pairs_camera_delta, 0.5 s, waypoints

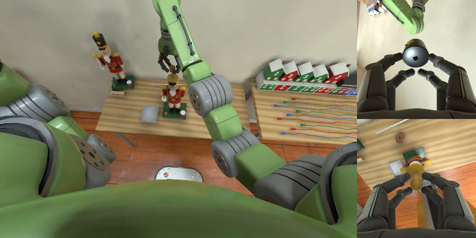R -29 -238 620, 3 44 90, 94 28 -16, 22, tips 18 -19 146, 18 19 146, -18 18 146, -18 -18 146. L -200 -297 201, 66 -49 56, -74 -49 45, 51, tips 18 32 147, 18 -36 147, -18 -11 142, -18 11 142. Base. Camera 885, 0 -43 -90

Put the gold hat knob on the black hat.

R: position x=+0 y=+1 z=+0 rotation rx=+0.0 ry=-0.3 rz=-0.8 grip=-13 thumb thumb_x=+0 thumb_y=+8 thumb_z=+1 index index_x=+0 index_y=-7 index_z=+1 middle middle_x=+0 middle_y=-7 middle_z=+1 ring ring_x=+0 ring_y=+8 ring_z=+1 | L: position x=+0 y=+0 z=+0 grip=-15 thumb thumb_x=+0 thumb_y=-14 thumb_z=-3 index index_x=+0 index_y=+20 index_z=-4 middle middle_x=+0 middle_y=+1 middle_z=+0 ring ring_x=+0 ring_y=+0 ring_z=+0 | base forward=+0 left=+0 turn_left=+0.0
